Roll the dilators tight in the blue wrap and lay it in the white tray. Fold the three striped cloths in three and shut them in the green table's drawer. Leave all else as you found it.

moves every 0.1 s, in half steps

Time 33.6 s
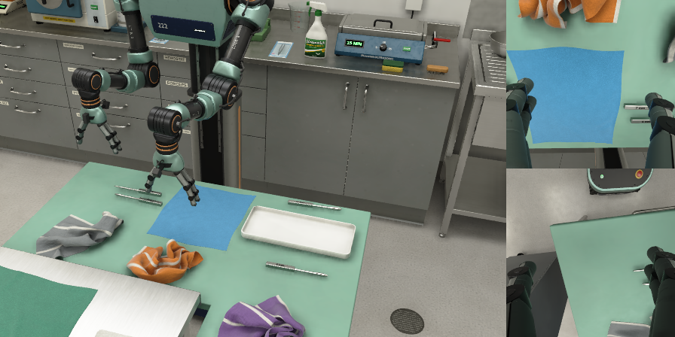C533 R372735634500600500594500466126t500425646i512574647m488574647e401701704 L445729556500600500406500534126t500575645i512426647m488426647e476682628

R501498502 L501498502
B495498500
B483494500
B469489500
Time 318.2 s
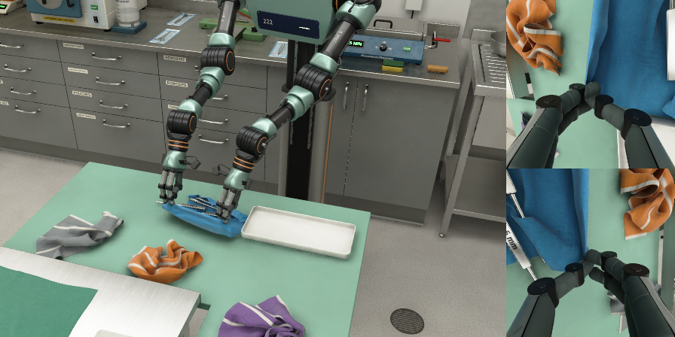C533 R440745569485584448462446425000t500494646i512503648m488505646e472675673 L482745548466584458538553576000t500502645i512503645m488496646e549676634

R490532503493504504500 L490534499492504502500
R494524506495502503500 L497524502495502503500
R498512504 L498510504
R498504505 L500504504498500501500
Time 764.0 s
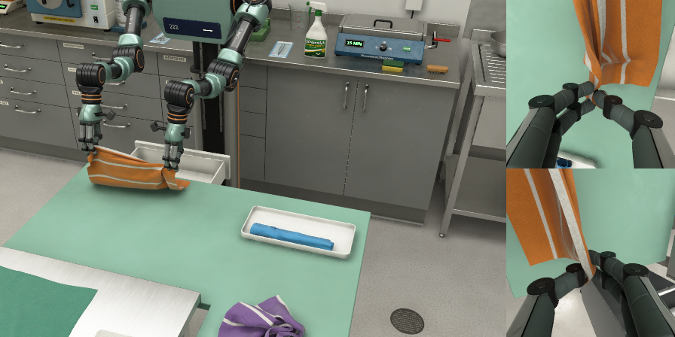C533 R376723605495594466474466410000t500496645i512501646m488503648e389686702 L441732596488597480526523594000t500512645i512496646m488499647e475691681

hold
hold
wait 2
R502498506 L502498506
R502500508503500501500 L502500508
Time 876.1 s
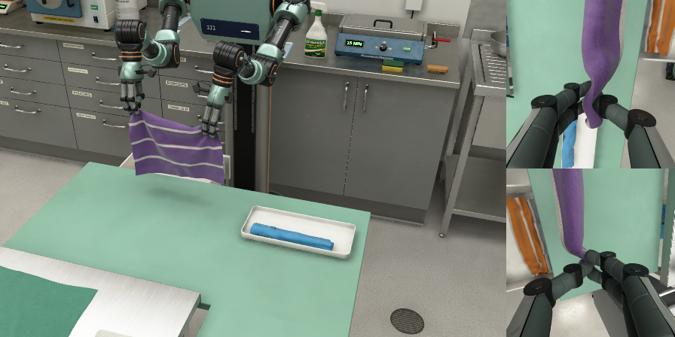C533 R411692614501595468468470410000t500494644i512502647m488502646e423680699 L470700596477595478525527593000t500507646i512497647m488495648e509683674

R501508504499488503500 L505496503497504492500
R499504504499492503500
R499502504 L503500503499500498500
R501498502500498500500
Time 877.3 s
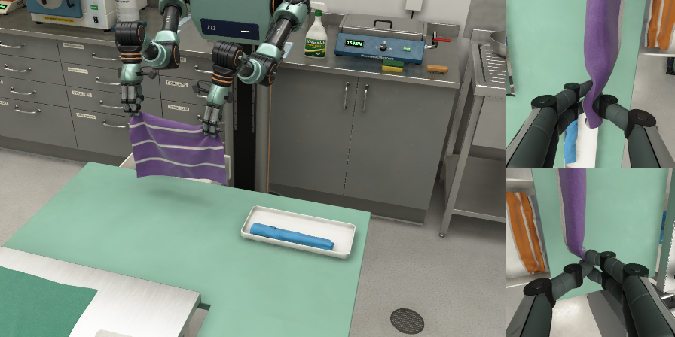C533 R411694614501595468473469409000t500494644i512502647m488502646e423681699 L471700596479595478527527592000t500507646i512497647m488495648e508683674

R502498499
hold
hold
hold
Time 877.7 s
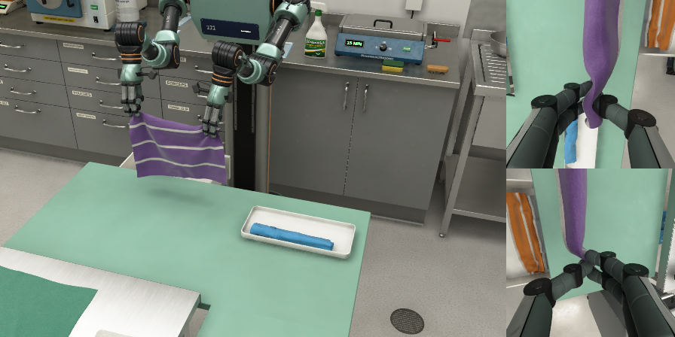C533 R411694613501595468473469409000t500494644i512502647m488502646e423681699 L471700596479595478527527592000t500507646i512497647m488495648e508683674

hold
hold
R501498504 L501498504
R503498508 L502500506499500498500
R504500511 L503506509
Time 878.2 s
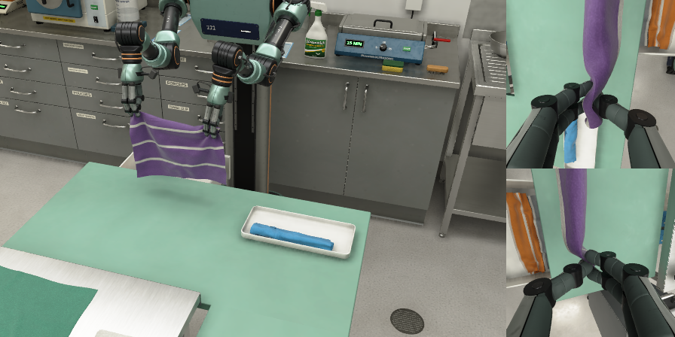C533 R411694614501595468473469409000t500494644i512502647m488502646e423681699 L471701596480595478527527592000t500507646i512497647m488495648e508683675

R502502514503500501500 L504510513501500497500
R504504518 L506514517
R504508520503500501500 L506518519503500495500
R508512523503502501500 L508522523502498493500
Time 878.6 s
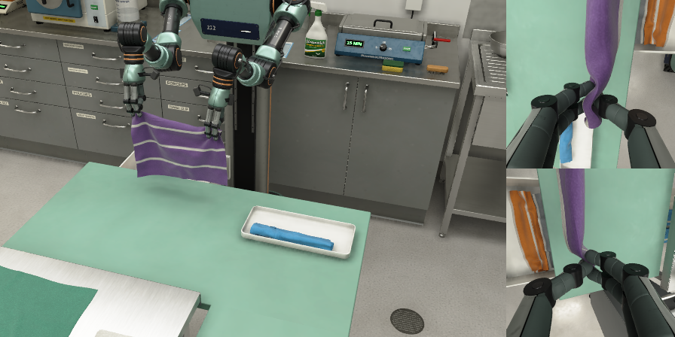C533 R412695617501595469473470408000t500494644i512502647m488502646e424683700 L472704599482596479528526593000t500507646i512497647m488495648e508686677

R506512523503502501500 L508522523502498493500
R506514525503500503500 L508526525503500495500
R506514523503500503500 L508524523503500495500
R506516525 L508526523
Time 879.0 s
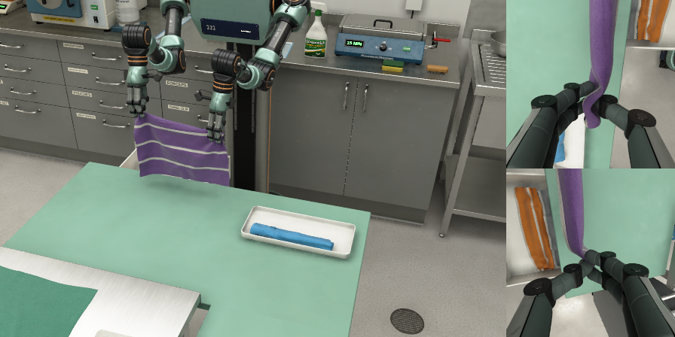C533 R413698621499596471473472408000t500494644i512502647m488502646e427687703 L474709603486597480528523593000t500507646i512497647m488495648e507690681

R506518525504500499500 L508526523501500497500
R506520525 L508526525501500497500
R505522522 L508526523
R503526516502500499500 L505526515502500499500
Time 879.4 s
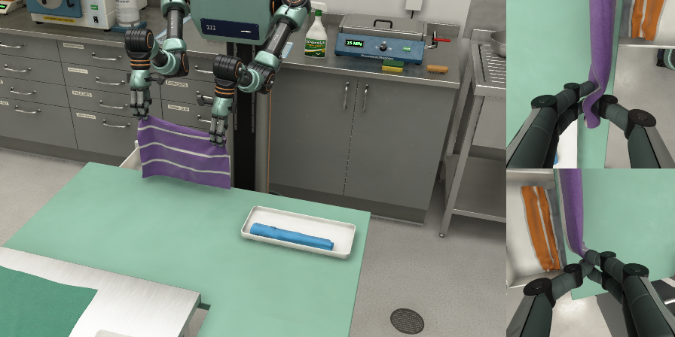C533 R414704626499596473473473408000t500494644i512502647m488502646e429692706 L475716608487597481528522593000t500507646i512497647m488495648e507695685

R500524506 L502526506
R498524494503500501500 L498526494
R496526487504500501500 L496526487
R494526481 L496524480
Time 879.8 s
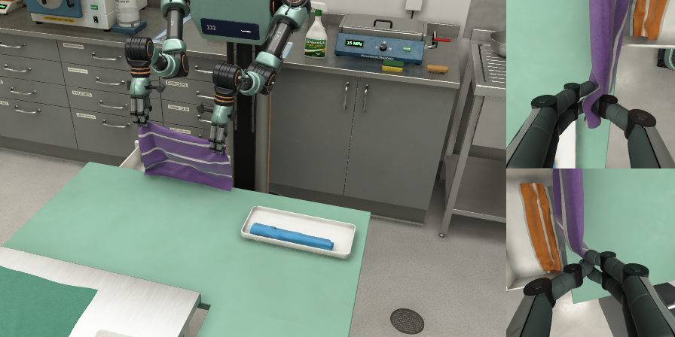C533 R413710625499597475473476407000t500494644i512502647m488502646e429693707 L475722606487598482528521594000t500507646i512497647m488495648e508696686

R493524479 L495524478
R494522477501500497500 L492524477
R492524475 L492524475
R492524475500500500500 L494522475
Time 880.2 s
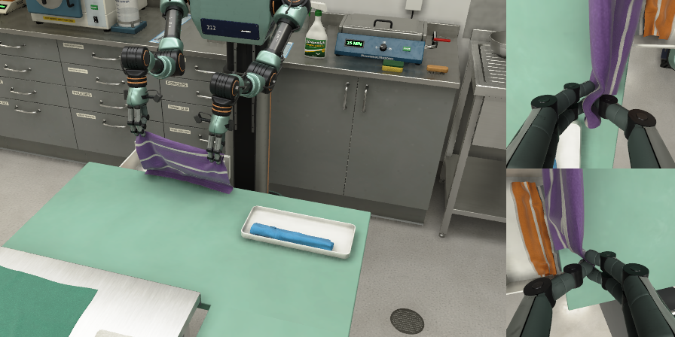C533 R412715619500597476472477407000t500494644i512502647m488502646e426690705 L473728601488598482528521594000t500507646i512497647m488495648e508694683

R492524477 L494524477
R495522478 L493522479496500501500
R493520479498500501500 L494522481
R493520479496500501500 L493520479496500501500
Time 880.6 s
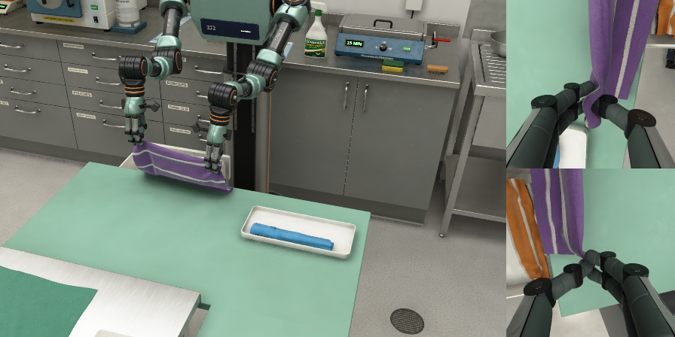C533 R410720614500597476472477407000t500494644i512502647m488502646e424688703 L472733595487597481528522593000t500507646i512497647m488495648e509691680

R493520479 L495520478496500501500
R494520481 L496520480496500501500
R494516483496500501500 L494514481496500501500
R496514487 L495512485496500501500
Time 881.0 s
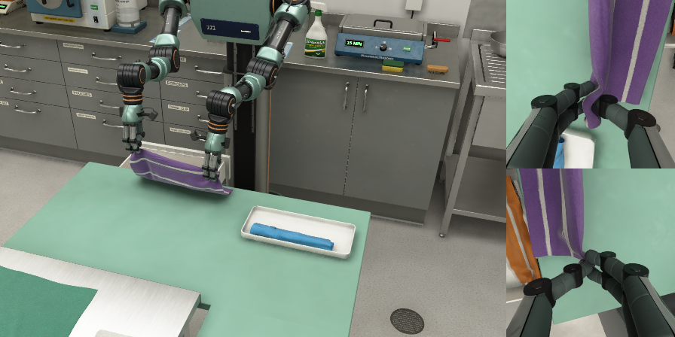C533 R409725610499597475472475407000t500494644i512502647m488502646e422685702 L470737591487597479528524593000t500507646i512497647m488495648e509687677

R496508489 L497508491
R497504492 L499506496498500501500
R499502498 L499502498
R501500502 L500500500498500501500
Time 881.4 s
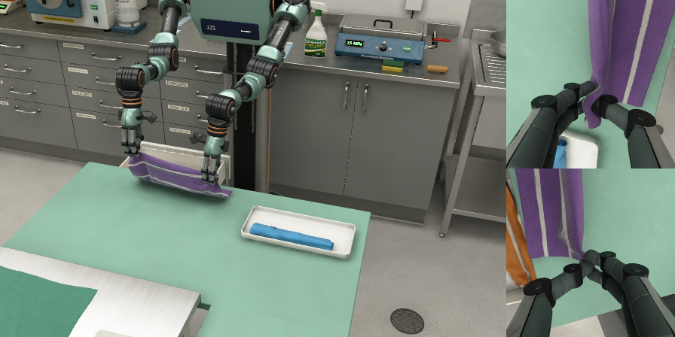C533 R408726607499597474472475407000t500494644i512502647m488502646e421684701 L470739589486596478528525593000t500507646i512497647m488495648e509685676

hold
hold
hold
R501496504 L502494506
R502492506 L503492508
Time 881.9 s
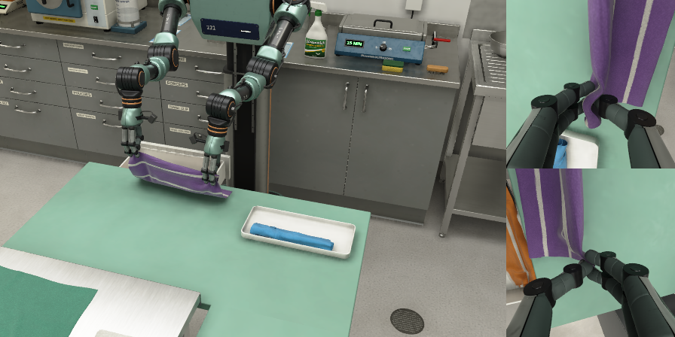C533 R408726607499596474472474407000t500494644i512502647m488502646e421684701 L470739589486596477528526592000t500507646i512497647m488495648e509686676

R504488511 L504490511
R503484516 L505486515502500499500
R504480520 L506480519
R507474521 L507476521504500499500
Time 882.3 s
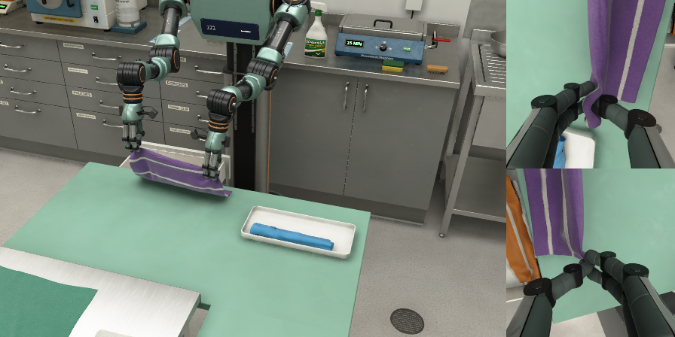C533 R409723610499596473472474407000t500494644i512502647m488502646e422686702 L471736592486597478528525593000t500507646i512497647m488495648e509688678

R508470523 L506474523
R506466523 L508470523504498499500
R506466523502498499500 L508468523
R506466523 L508468523504500499500
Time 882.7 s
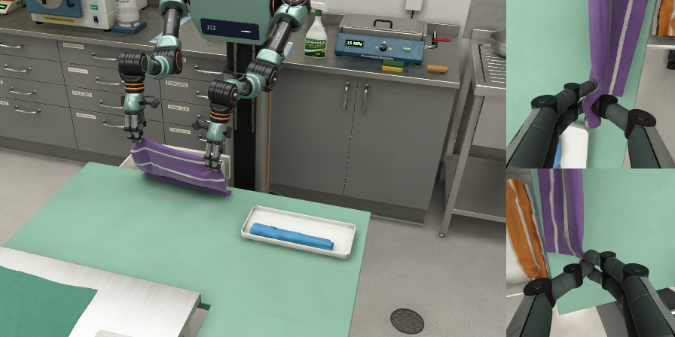C533 R410716615500597474473475407000t500494644i512502647m488502646e424688703 L472730596487597480527523594000t500507646i512497647m488495648e509690680

R507468521 L508470523
R507466521 L507468521
R507464521500500500500 L507466521
R507464521498500501500 L505466522
